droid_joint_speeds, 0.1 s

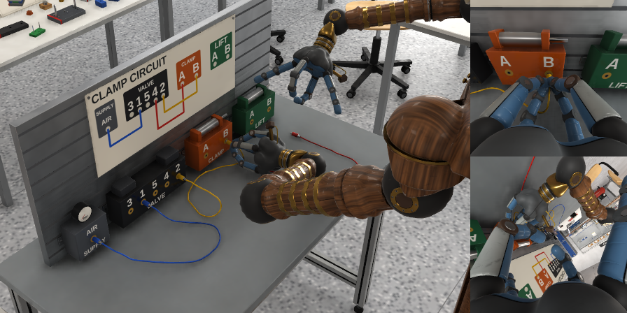R joints 65 90 -104 94 -37 59 95, 676 -247 238, -2 80 -60, -1 60 80, 23, tips 0 -22 163, 146 0 157, 0 21 162, -146 0 158. L joints 3 56 -104 75 -25 -83 -115, 815 -140 62, 99 6 -15, 15 -70 70, 1, tips 0 7 177, 6 -4 176, -3 -13 179, -12 6 178. Torso joints 400. Base. Camera -218 1160 1286, 49 -62 -61, -78 -63 0

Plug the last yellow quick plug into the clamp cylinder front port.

[0.00, 0.00, 0.00, 0.00, 0.00, 0.00, 0.00, 0.88, 0.000, 0.000, 0.000, 0.000, 0.000, 0.000, 0.000, 0.000, 0.000, 0.000, 0.000, 0.000, 0.00, 0.00, 0.00, 0.00, 0.00, 0.00, 0.00, 1.00, 0.000, 0.141, 0.097, 0.196, -0.003, 0.148, 0.006, -0.200, 0.148, -0.202, 0.000, 0.153, 0.000, 0.000, 0.000, 0.00]
